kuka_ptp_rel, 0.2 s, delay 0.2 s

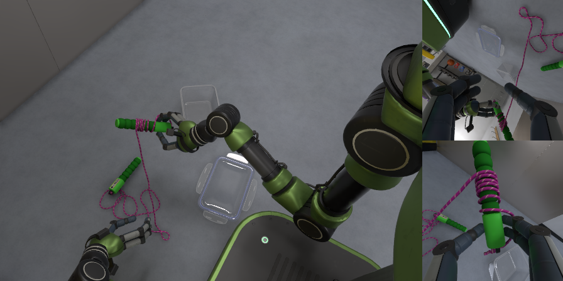R joints 12 -8 121 30 -82 30, 572 -258 339, 89 -12 -44, 20 -75 63, 26, tips 0 -20 144, 12 22 147, -12 23 146. L joints -4 -1 100 40 -68 -143, 480 2 267, -18 -87 -47, 90 5 -44, 40, tips 0 29 145, 12 -28 147, -12 -28 147. Torso joints 16. Camera 217 180 1145, 21 -50 -84, -87 -48 7

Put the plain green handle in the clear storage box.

R: PTP_REL {A1 3.61, A2 4.15, A3 -6.32, A4 1.00, A5 0.94, A6 9.09}
R: GRIP(11.0)
L: GRIP(39.9)
